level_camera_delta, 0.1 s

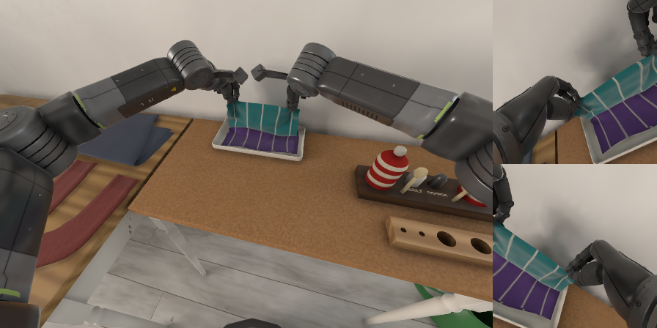R 124 316 524, 2 97 26, 20 -25 95, 0, tips 13 39 125, 25 47 125, 5 50 126, -10 43 56, -22 42 51. L -60 318 558, 8 97 23, -30 25 -92, 0, tips 20 -54 120, 23 -66 125, 6 -52 123, -10 -43 56, -22 -42 51. Base. Head 12 36. Camera 453, -3 73 68, 100 4 0

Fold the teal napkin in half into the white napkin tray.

R501500505501505498500t505532485i493487494m499484490r500500500l500500500 L502504513501506498500t499486492i499512496m499509495r500500500l501501500 B500500500 E500500
